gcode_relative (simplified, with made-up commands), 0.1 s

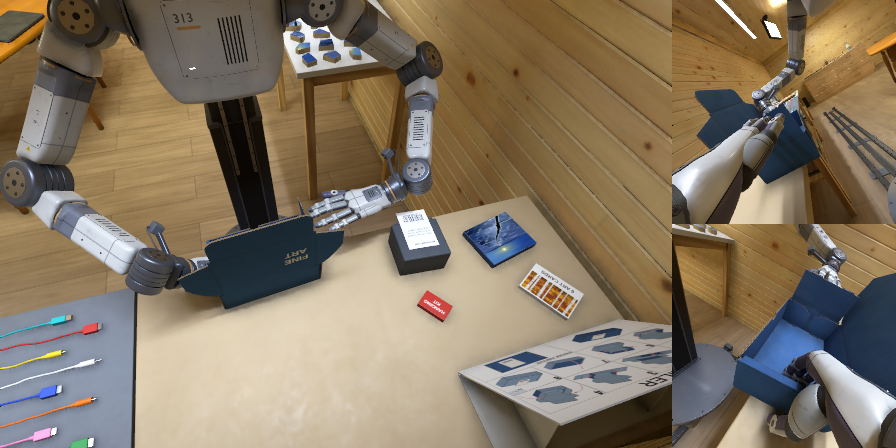R 399 -110 820, -23 -1 -97, -8 100 1, 44, tips 15 17 124, 21 76 126, 4 76 125, -13 78 121, -27 79 109. L 349 203 871, -4 -51 -86, -14 85 -50, 32, tips 56 -104 74, 27 -144 96, 5 -157 95, -17 -143 100, -40 -123 85. Base. Camera 919 12 1646, -58 18 -80, 28 96 2

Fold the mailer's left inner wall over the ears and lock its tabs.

T1 G91 G1 X0.0 Y0.0 Z0.0 A0.0 B0.0 C0.0 S45.5
T2 G91 G1 X0.0 Y0.0 Z0.0 A0.0 B0.0 C0.0 S31.6
T2 M100 (middle) 0.1 0.5 1.3
